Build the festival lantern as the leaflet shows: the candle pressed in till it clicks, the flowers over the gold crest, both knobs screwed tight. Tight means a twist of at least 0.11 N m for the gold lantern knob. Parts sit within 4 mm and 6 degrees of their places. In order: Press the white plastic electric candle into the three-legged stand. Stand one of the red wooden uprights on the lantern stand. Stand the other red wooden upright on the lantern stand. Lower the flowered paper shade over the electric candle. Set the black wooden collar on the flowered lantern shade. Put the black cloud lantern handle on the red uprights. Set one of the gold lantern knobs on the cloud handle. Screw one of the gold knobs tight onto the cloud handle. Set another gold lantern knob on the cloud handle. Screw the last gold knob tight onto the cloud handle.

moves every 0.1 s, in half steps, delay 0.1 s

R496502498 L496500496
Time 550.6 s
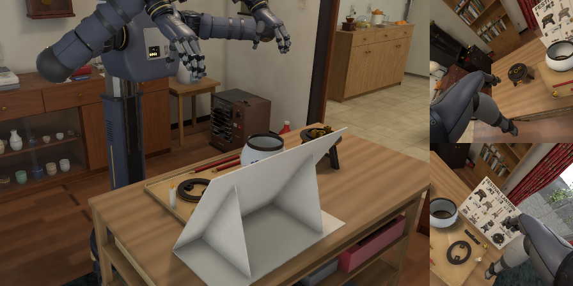C525 R480562492500600498578499437096t515488623i521606624m504606625r487607622l472604602e392564490 L547567596502600500422502563096t515512623i521394624m504394625r487393622l472396602e550562668

R498506496 B500500498
B500500492
B500500484
L497502494 B500500476
B500500469
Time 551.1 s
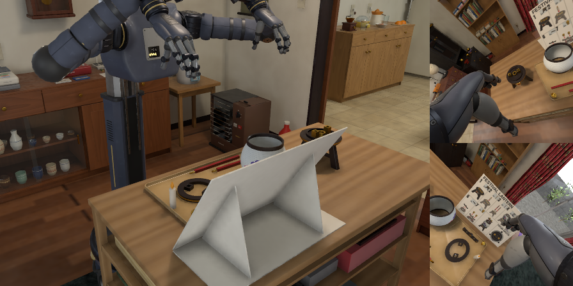C525 R475561491500600498576499434096t515488623i521606624m504606625r487607622l472604602e389564491 L546567592502600500424501565096t515512623i521394624m504394625r487393622l472396602e551561665

R495506494 B500500462
L497502492 B500500455
B500500449
B500500443
R504506496500500500500 B500500434
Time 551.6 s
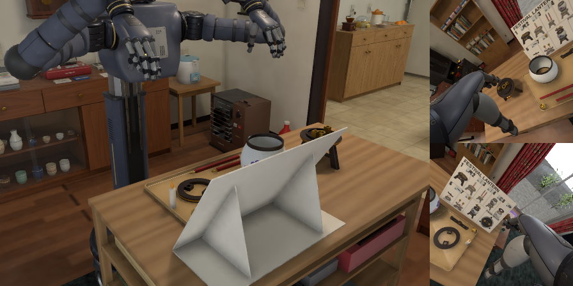C525 R451561483500600498564499423096t515488623i521606624m504606625r487607622l472604602e370564497 L537566572502600500436502577096t515512623i521394624m504394625r487393622l472396602e555562646

L520512496500500502500 B500500430
B501500427
B501500425
R537498510 B500500422
B500500420
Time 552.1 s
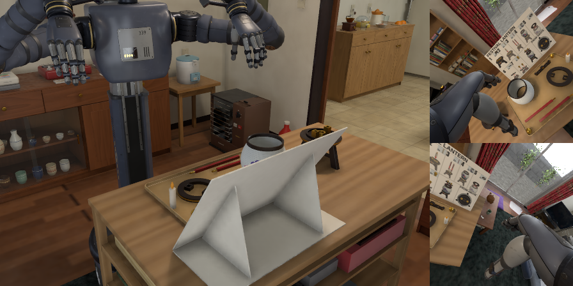C525 R413562480499600498541499409096t515488623i521606624m504606625r487607622l472604602e345563510 L521568542501600499459501591096t515512623i521394624m504394625r487393622l472396602e557564616

R472508485 B500500417
B500500416
B499500416
B499501417
L523504506 B500501420
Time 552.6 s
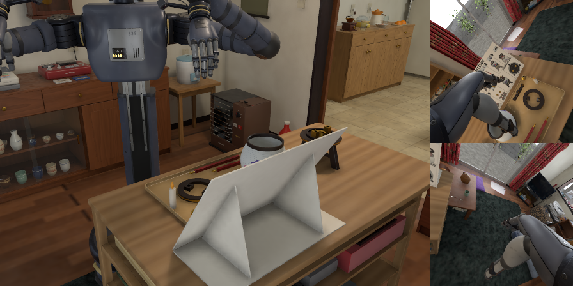C525 R363563488500600499510499401096t515488623i521606624m504606625r487607622l472604602e311564540 L484567513502600499490501599096t515512623i521394624m504394625r487393622l472396602e545564572

B500501422
B500501424
B500501426
B500501431
B500501436
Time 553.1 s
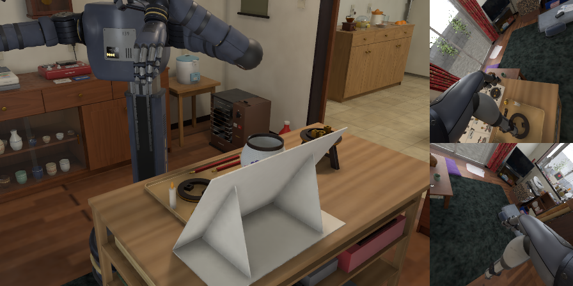C525 R327562510499600499481499402096t515488623i521606624m504606625r487607622l472604602e290563575 L450568499501600499519501598096t515512623i521394624m504394625r487393622l472396602e524564538

B501501443
R506500495 B502501448
B503500452
L495504494 B503500458
R497504494 B501500466
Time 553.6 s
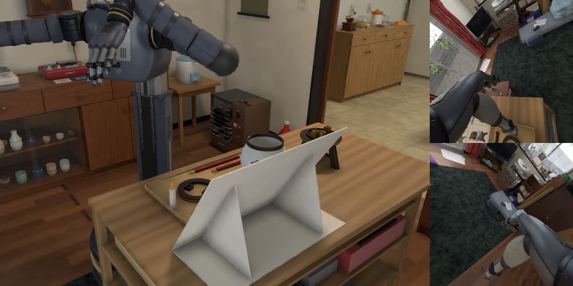C525 R307562531498600499462499408096t515488623i521606624m504606625r487607622l472604602e283563603 L425567495501600498538501593096t515512623i521394624m504394625r487393622l472396602e503564518

B499500474
R504500498 L504500500 B499500483
R504500496 L504500498 B499500491
B499500499
B501500505
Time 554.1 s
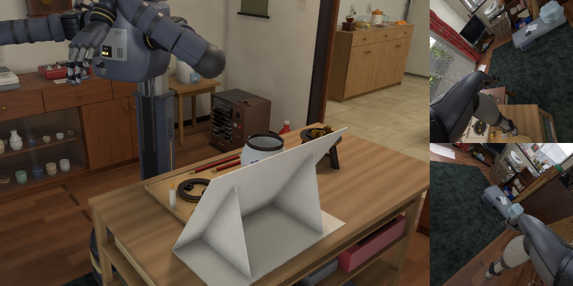C525 R300562539498600499455499411096t515488623i521606624m504606625r487607622l472604602e281563615 L416567495500600498545501590096t515512623i521394624m504394625r487393622l472396602e493564511

B504500514
B506500523
R499502492 L499504494 B507500531
R501502492 L501504494 B509500538
L502502496500498500500 B512500546
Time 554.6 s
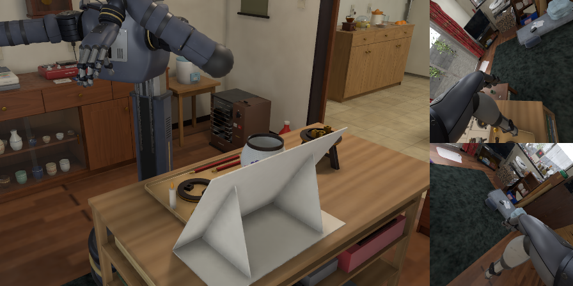C525 R306562527498600499462499407096t515488623i521606624m504606625r487607622l472604602e281563604 L425567493501600498538501593096t515512623i521394624m504394625r487393622l472396602e499564513

R501502494 B514501553
B515501559
L501504494 B516501563
B518501566
B519502570
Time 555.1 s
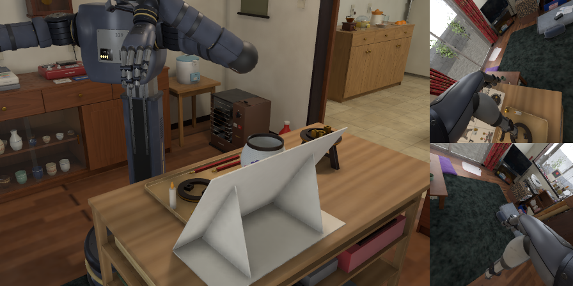C525 R328562497498600499484499401096t515488623i521606624m504606625r487607622l472604602e286563569 L452567490501600498515501599096t515512623i521394624m504394625r487393622l472396602e519564526

B520502573
B521502574
B522502576
R500496516 B522502579
B521502580
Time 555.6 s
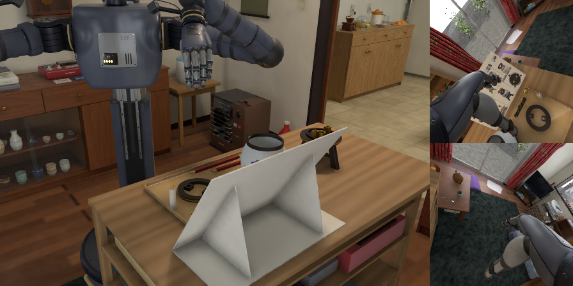C525 R367563464499600499513499401096t515488623i521606624m504606625r487607622l472604602e304563524 L487568494501600499486501599096t515512623i521394624m504394625r487393622l472396602e541563550

B520503579
B520503578
B520503574
B519503570
B518503566
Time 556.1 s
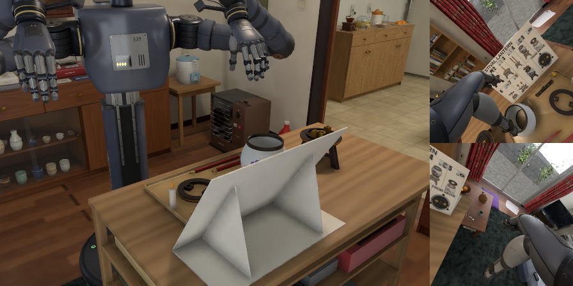C525 R416562446499600499543499410096t515488623i521606624m504606625r487607622l472604602e338563482 L521567511502600499456501590096t515512623i521394624m504394625r487393622l472396602e555563581

B517503561
B515503556
B513502551
R496502500 B512502545
B510502539
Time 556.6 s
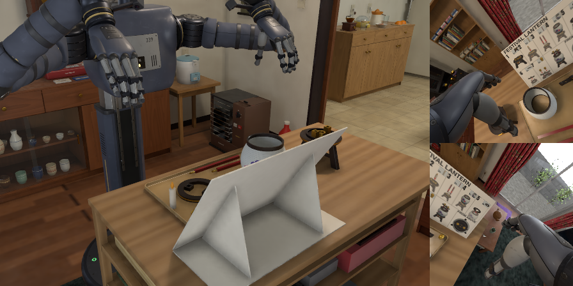C525 R456562442499600498563499422096t515488623i521606624m504606625r487607622l472604602e373563458 L543567530502600500436501577096t515512623i521394624m504394625r487393622l472396602e560563607

L498502500 B508502532
B506502525
B504502519
R496502498 B502502512
L496500498500502500500
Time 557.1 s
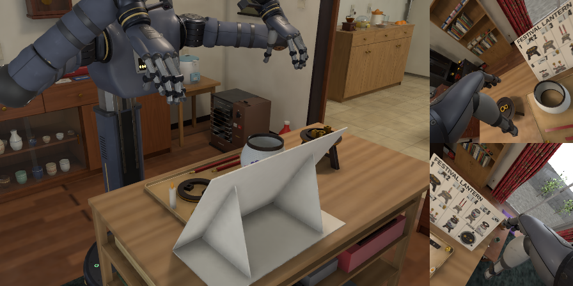C525 R473562443500600498571499429096t515488623i521606624m504606625r487607622l472604602e391563450 L550568540502600500429501570096t515512623i521394624m504394625r487393622l472396602e560563619

R496502500
hold
hold
hold
R500502500
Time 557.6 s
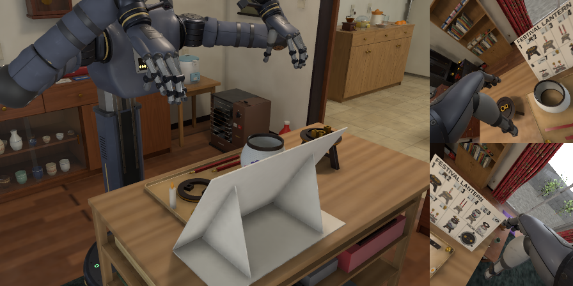C525 R473562444500600498571499429096t515488623i521606624m504606625r487607622l472604602e391563450 L550567540502600500429501570096t515512623i521394624m504394625r487393622l472396602e559563620

hold
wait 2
B500500500
Lr500504501
Li501500500m501500500r500524499l501512505
Li502500500m502500500r501558481l504543504
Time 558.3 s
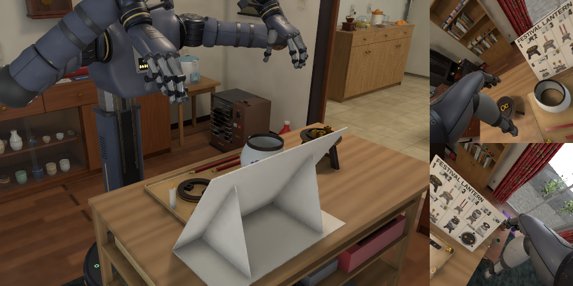C525 R473562444500600498571499430096t515488623i521606624m504606625r487607622l472604602e392563450 L550567540502600500429501570096t515512623i521394624m504394625r487394622l472396602e559563621

Lr502560455l507563481
Li502500500r503540449l506551456
Ll503524456
Ll500502474
Ll500500494
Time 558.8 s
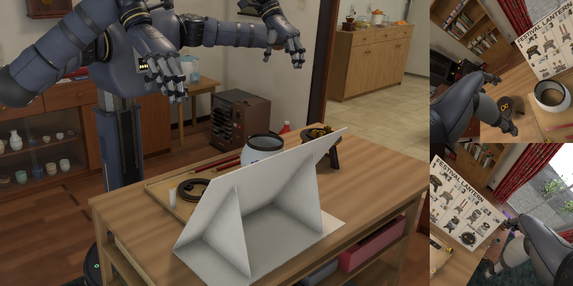C525 R473562444500600498571499430096t515488623i521606624m504606625r487607622l472604602e392563450 L550567540502600500429501570096t515512623i524395624m506394625r490461572l479462569e559563621

R499504494t500505501i500495501m500494500r500494500l500496502 L494506497500502500500t500495501i500509501m500506500r500499496l500499497
R501512472t500512501i500488501m500488500r500488500l500491505e486486499 L480516484500508500500t500488501i500515501m500512500r500499497e502488498
R503518451501502494500i500487501m500488500r500488500l500492504e472490503 L462528468500516500500i500514500m500512500e502486482
R498520444507508475500t500513500i500488500m500488500r500488500l500494503 L443540452500524500500t500487500i500511500m500512500
R496522442512512461500t500512500i500489500m500488500r500488500l501492503 L427554439500530500500t500487500i500512500m500512500
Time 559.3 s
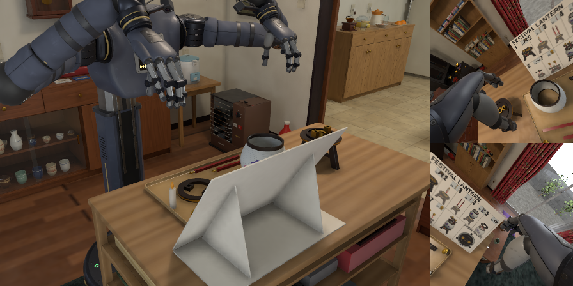C525 R474563438501600499571498429082t515498624i521594626m504596625r488596622l472597606e389562450 L546570537502600500433501575081t515502624i524409625m506404625r490460566l478461560e559562619

R494522442517512456500t500513500i500489500m500488500r500488500l501492503 L421560434500534500500t500486500i500513500m500512500
R494520442521510454500t500513500i500489500m500488500r500488500l500490502 L421558434500534502500t500487500i500512500m500512500
R496520444523508455500t500512500i500489500m500488500r500488500l500487500e450530519 L423558436500534502500t500489500i500505500m500512500
R496522446528506457500t500510500i500493500m500490500r500493500e462530518 L423560436498534500500t500496500i500504500m500505500
R499522448532504460500t500504500m500499500r500495500l500492499 L423560436498534500500t500498500m500505500
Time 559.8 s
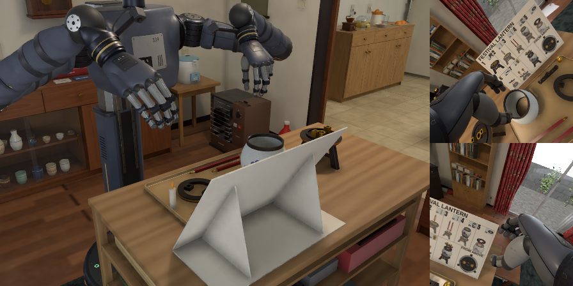C525 R474568423540591514560485421047t515516624i521578626m504578625r488578622l473583610e372570454 L525585520501600500459500591045t515484624i524425625m506422625r490460566l478461560e558571602

R498522446534504462500t500498500i500498500m500499500r500499500l500499500 L423560436500534502500t500498500
R499522448536502464500t500499500i500498500m500499500r500497500l500497500 L423558434500534502500t500496500i500502500m500503500r500500499l501500499e475524432
R499522450537498466500t501512498i500493499m500494499r500498500 L423558434498534500500t499500500i500501500l501500500e473522436
R499520456533496472500t500503500i500498500m500497500 L423560436498534500500t500497500i500502500m500502500
R502518462528498479500t500509498i500494499m500497499 L421560436500534500500t500499500i500499500m501500500
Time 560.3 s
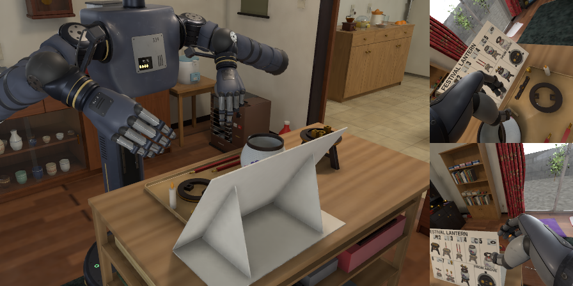C525 R475572410568562539555493417036t515521624i521572625m504572625r488572622l472575609e370578457 L504601502501600500491500600037t515480624i524428625m506427625r490460566l479461559e552580584

R502518466519498488500t499496501i500502500m500501500 L423558436500534500500t500499500i500499500
R503514470508498495500 L423560436498534502500i500499500
R502508484 L425562436498534502500
R500502496500500500500 L427562439498532500500
L436560448500528500500
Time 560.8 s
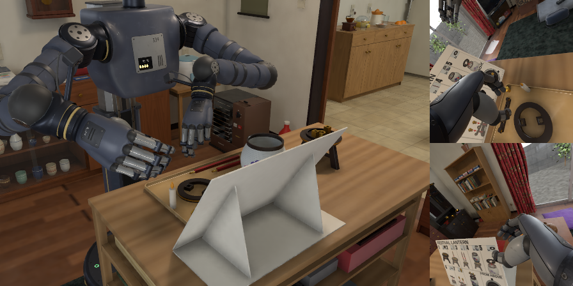C525 R476575402573548548556499417033t515523624i521571625m504571625r488572622l472574609e378582456 L482617484500600500523500597037t515479624i524427625m507427625r490460566l479461560e539588567

L451556459500524500500
L471550473498514502500
L489540487498506502500
R502502502 L498522496
hold
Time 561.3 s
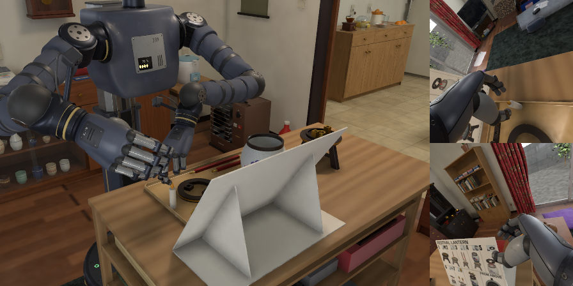C525 R475575402573548548556499417034t515523625i521571625m504571625r488572622l472574609e378582456 L471631474500600501541499591037t515479624i524427625m507427625r490460566l479461560e530593559

hold
hold
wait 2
R500504500 L502504500
hold
hold
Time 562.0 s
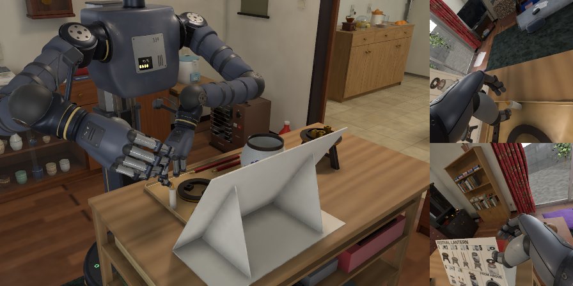C525 R476575402573548548556499417034t515523625i521571625m504571625r488572622l472574609e378582456 L471632474500600500541500591037t515479624i524427625m507427625r490460566l479461560e529593559

hold
L500532500t500495500i500505500m500505500e500504502
L502560500e497514506
L502554500t500495500i500505500m500505500e495518509
L500530500t500496500i500505500m500505500
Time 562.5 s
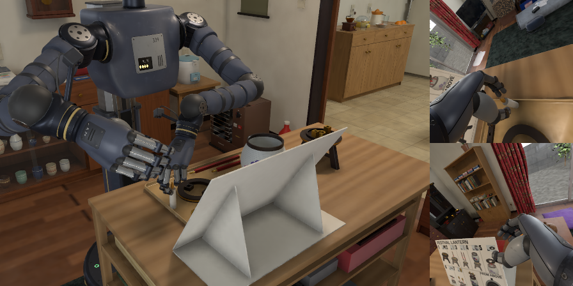C525 R476576402573548548556499417034t515523625i521571625m504571625r488572622l472574609e378582456 L471639474500600500541500591028t515475624i524431625m507432625r490460566l479461560e529595560

R498502500 L498514500t500496500i500505500m500505500
Lt500496500i500505500m500505500
Lt500496500i500505500m500506500
Lt500496500i500505500m500505500
Lt500496500i500505500m500506500
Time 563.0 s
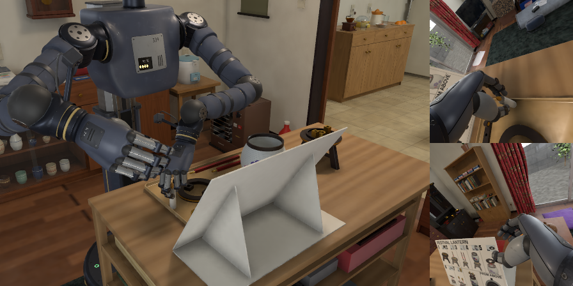C525 R475576402573548548556499417034t515523625i521571625m504571625r488572622l472574609e378582456 L471642474500600500541500591016t515469624i524438626m507439626r490460566l479461560e528597561

L500500502t500498500i500506500m500506500
L500492500t500499500i500502500m499501500
L500480500t500492498i499503499m499503498l500500499
L500460500t501484495i499504497m499505496r500500497l500500497
L500446500t502480493i498507497m500508496
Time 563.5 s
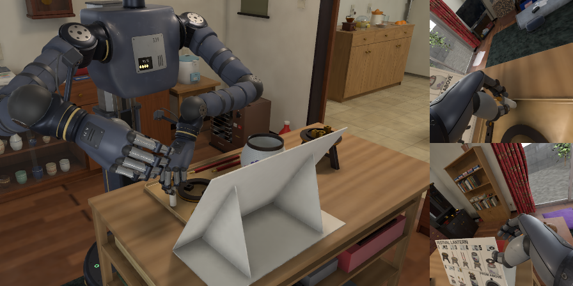C525 R475576402573548548556499417034t515523625i521571625m504571625r488572622l472574609e378582456 L471639474500600500541500591011t515469625i524442626m506442626r490460566l479461559e528596561

L500462500t502487496i499505498m500505498r500500497
Lt501489497i499506498r500500497l501499498
Lm499506497l501499498
Lr500500497l501499498
L502500502r500500497l500500498
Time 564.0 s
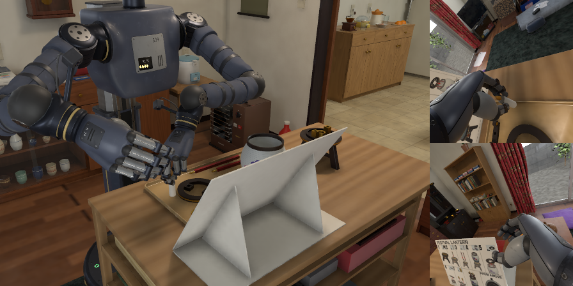C525 R475576402573548548556499417034t515523625i521571625m504571625r488572622l472574609e378582456 L471632474500600500541500591010t515467624i524441625m506442625r490460561l479460555e530593559

L510488517
L520476536r500499497l500500498
L535474563
L547478588
L555480601498502500500t501488496i498507498r499499499l500499498e566486590
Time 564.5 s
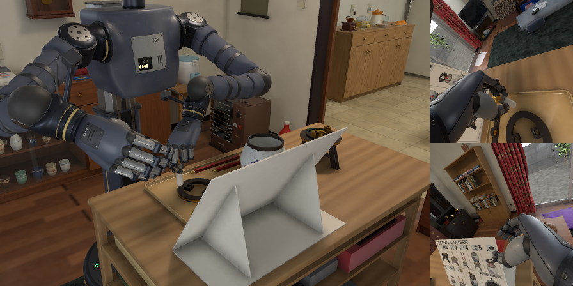C525 R475576401573548549556499417034t515523625i521571625m504571625r488572622l472574609e378582456 L477627484500600500541500591010t515467624i524441625m506443625r491459557l479460553e536592566

L557484605t501486495m500506497e563482600
L557486605t501484495i498508497m500507497r499499499e555480605
L555486605502502502500i498509497r500498499
L557484605
L557484605
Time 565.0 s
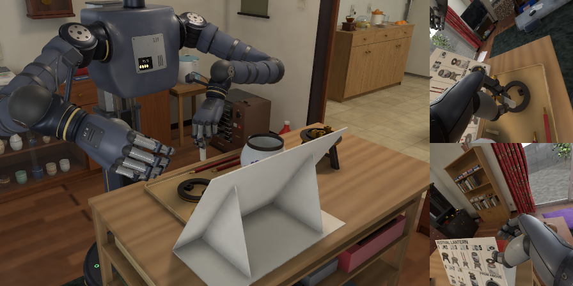C525 R475576402573548549556499417034t515523625i521571625m504571625r488572622l472574609e378582456 L492622512500600498542502591009t515467624i524441625m506442625r490458556l478459551e551589594

L559486604500502502500
L563486602
L572486593
L583484582500502500500
L596486568
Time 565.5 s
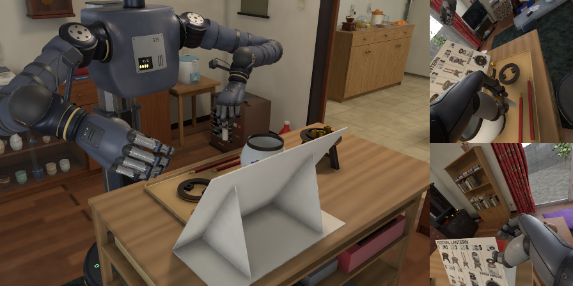C525 R476575402573548549556499417034t515523625i521571625m504571625r488572622l472574609e378582456 L510617539499600498543502590009t515467624i523441625m506442625r490457556l478459551e555579631

L604486553
L612486536500502502500
L617486522
L620488509
L619490504500502500500
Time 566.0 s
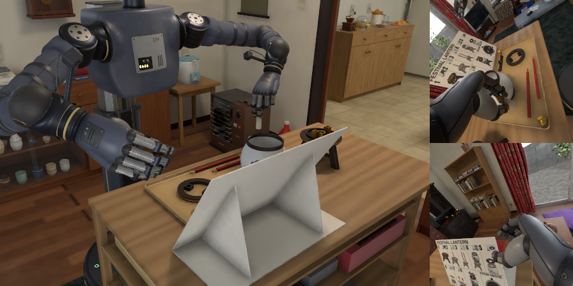C525 R475575402573548548556499417034t515523625i521571625m504571625r488572622l472574609e378582456 L540612551498600497544503590009t515467624i523441625m506442625r490457556l478459551e549568651

L619490502e512496479
L619490502
L619490502
L617492502500502500500
R500502500 L607498501
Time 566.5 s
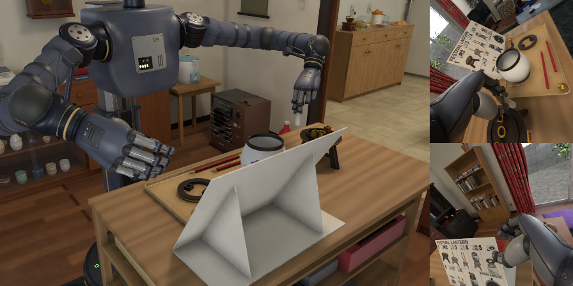C525 R475576402573548548556499417034t515523625i521571625m504571625r488572622l472574609e378582456 L573609551497600497545504589009t515467624i523441625m506442625r490457556l478459551e552569644

L591504500
L562514501
L538522500
L516520500
hold
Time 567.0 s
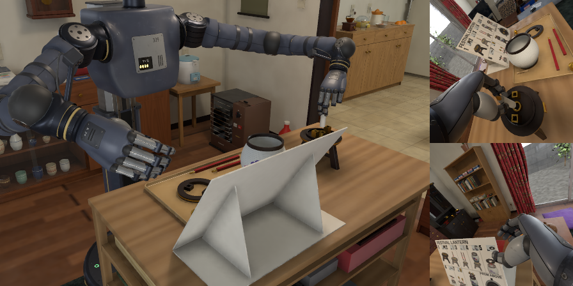C525 R476576402573549548556499417034t515523625i521571625m504571625r488572622l472574609e378582456 L591611551497600496546505589009t515467624i523441625m506442625r490457556l478459551e556571632

L500502502500500498500
hold
hold
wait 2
L498506498500500502500
L496510496502500504500
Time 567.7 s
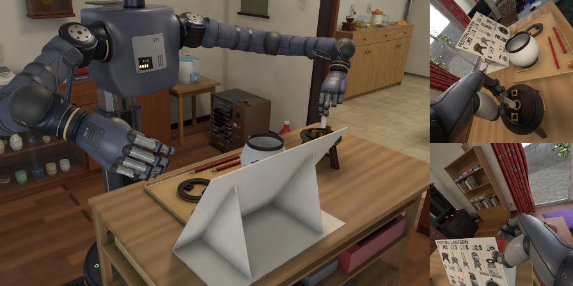C525 R476576402573548548556499417034t515523625i521571625m504571625r488572622l472574609e378582456 L592612551498600496546504589009t515467624i523441625m506442625r490457556l478459551e556572632

L498514496
L500516498
L500518500
L500516500
L498516500
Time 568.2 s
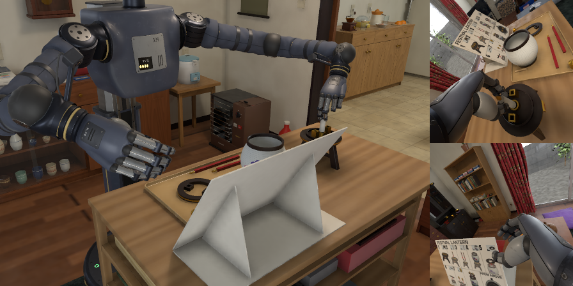C525 R476576402573548548556499417034t515523625i521571625m504571625r488572622l472574609e378582456 L591616551496600497545504589009t515467624i523441625m506442625r490457556l478459551e556573631

L498518500
L500516500
L500514500
L500514500
L500512500
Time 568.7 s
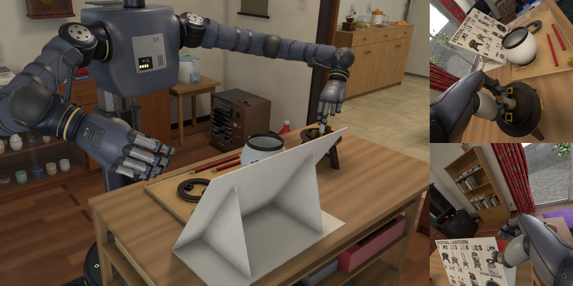C525 R476576402573548548556499417034t515523625i521571625m504571625r488572622l472574609e378582456 L591619551496600497546504589009t515467624i523441625m506442625r490457556l478459551e556574631

L500512500
L500514500i498510496
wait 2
L502508500
L502504500
L502502500
L500498500
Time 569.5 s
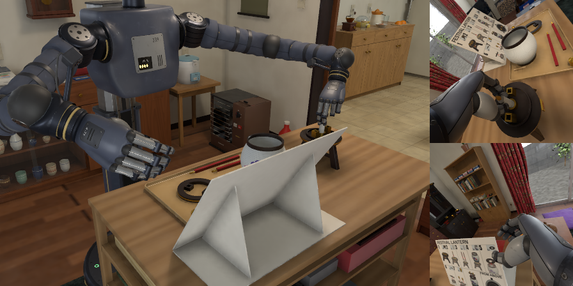C525 R475576402573548548556499417034t515523625i521571625m504571625r488572622l472574609e378582456 L591619551496600497546504589009t515467624i523442625m506443625r490457556l478459551e556575631

hold
Lt501487496i499508497m500505498
Lt501488496m500504498
hold
Lt501490497i499506498m500504499
L500496500t500497499i499502499m500501499
L500494500t500501500i500499500m500499500
Lt500502500i500498500m500498500
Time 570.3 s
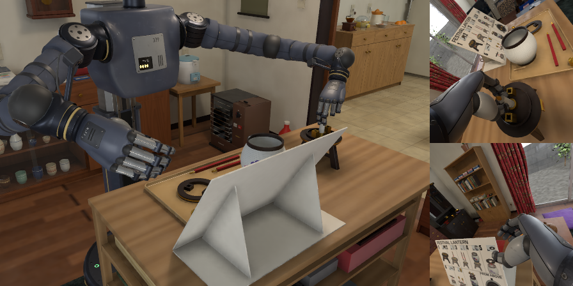C525 R476575402573548548556499417034t515523625i521571625m504571625r488572622l472574609e378582456 L591619551496600498546504589011t515467624i524441625m506442626r490457556l478459551e556574631

Lt500503500i500497500m500497500
Lt500504500i500496500m500496500
Lt500509500i500490500m500489500r500502504l500500503
Lt501507500r500501504l500501503
Lr500502507l501502506
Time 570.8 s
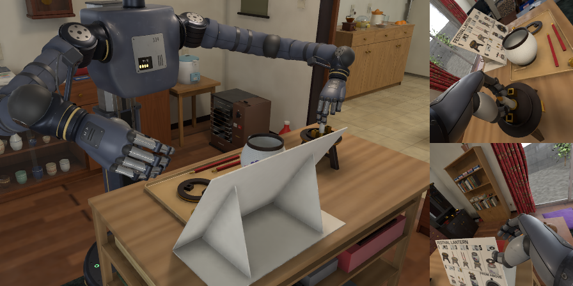C525 R476576402573548548556499417034t515523625i521571625m504571625r488572622l472574609e378582456 L591618551496600497545504589022t514473624i524435625m506436625r490457556l478459551e556574631

Ll500501504
L498504500r500500504l500500503
Lr500500502l500500502
Lr500500502
hold
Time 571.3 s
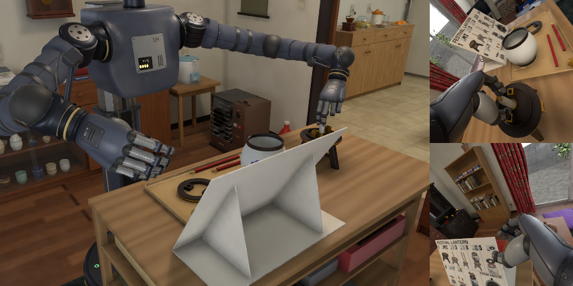C525 R476576402573548548556499417034t515523625i521571625m504571625r488572622l472574609e378582456 L591618551496600497546504589033t515478624i524429625m506429625r490459564l478460558e556574631

Lr500500502l500500501
L498498500r500501501e502488502
R500504500e498494500 L500492500e502482502
Re498488502 L500484500l501500501e502476500
Re498482504 L500478500e500470500
Re497478506 L500470500e500464500
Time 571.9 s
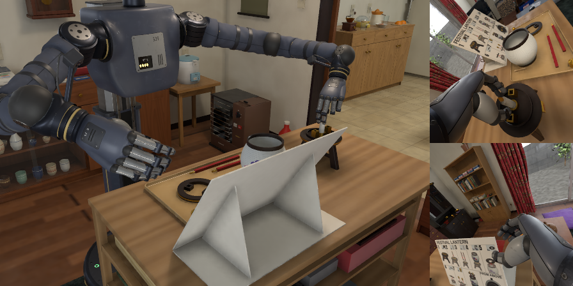C525 R476576402573549549556499417034t515523625i521571625m504571625r488572622l472574609e378581456 L591616551496600498546504589033t515478624i524429625m506429625r490460566l478460559e556571631

Re497476506 L498468500e500464500
Re496476504 L498468500e500464500
Re498478504 L500470500e500464500
Re498480504 L500476500e500470500
R500500500e498484502 L500482500e500478500
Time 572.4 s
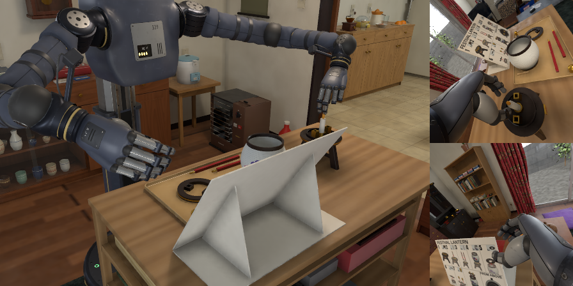C525 R476576402573548548556499417034t515523625i521571625m504571625r488572622l472574609e377576458 L591607551496600497546504589033t515478624i524429625m506429625r490460566l479460560e556562631

Re500490500 Le500488500
L500498500
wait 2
R498502500
Lt500499500i500501500m500501500
L484506502500496500500t500497500i500502500m500502500
